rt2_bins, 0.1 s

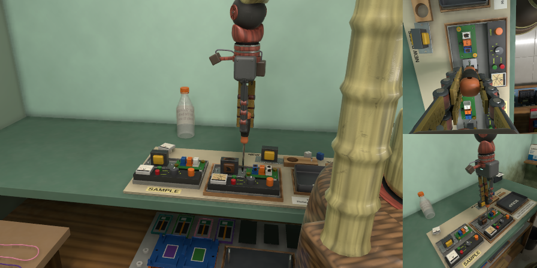R 555 101 1057, 0 0 -100, -91 42 0, 25. Base. Camera -277 392 1375, 91 -19 -37, -21 -98 -1

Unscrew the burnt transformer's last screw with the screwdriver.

0 128 128 128 127 127 91 224 128 128 128
